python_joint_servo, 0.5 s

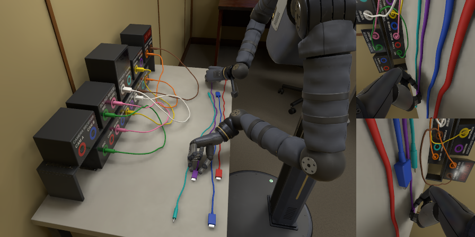R joints 12 53 -83 110 -35 -93 61, 315 -358 12, 14 -80 -59, 99 17 0, 4, tips 15 34 124, 15 61 126, 6 44 70, -9 40 61, -21 39 56. L joints -13 27 -50 107 -56 -87 37, 315 255 11, 11 80 -59, -99 13 -2, 6, tips 15 -32 123, 16 -61 125, 7 -45 65, -10 -42 58, -22 -41 52. Torso joints 799. Base. Camera 266 829 673, 15 -78 -61, -98 -18 0
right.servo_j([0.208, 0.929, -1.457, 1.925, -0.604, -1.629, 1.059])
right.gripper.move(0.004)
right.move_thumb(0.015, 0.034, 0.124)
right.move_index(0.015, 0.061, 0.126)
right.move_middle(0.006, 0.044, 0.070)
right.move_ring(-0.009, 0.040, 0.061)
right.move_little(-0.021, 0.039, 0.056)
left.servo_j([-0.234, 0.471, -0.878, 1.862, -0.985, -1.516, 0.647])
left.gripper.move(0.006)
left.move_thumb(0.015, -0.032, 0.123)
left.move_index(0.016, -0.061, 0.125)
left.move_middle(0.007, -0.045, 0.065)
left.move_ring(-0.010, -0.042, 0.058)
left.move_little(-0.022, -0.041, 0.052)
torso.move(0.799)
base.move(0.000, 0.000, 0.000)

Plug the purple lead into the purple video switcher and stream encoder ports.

right.servo_j([0.208, 0.936, -1.454, 1.947, -0.597, -1.638, 1.047])
right.gripper.move(0.000)
right.move_thumb(0.016, 0.042, 0.122)
right.move_index(0.017, 0.050, 0.123)
right.move_middle(0.006, 0.044, 0.065)
right.move_ring(-0.010, 0.041, 0.058)
right.move_little(-0.021, 0.040, 0.053)
left.servo_j([-0.236, 0.472, -0.876, 1.881, -0.981, -1.526, 0.631])
left.gripper.move(0.000)
left.move_thumb(0.015, -0.035, 0.122)
left.move_index(0.017, -0.057, 0.123)
left.move_little(-0.021, -0.040, 0.053)
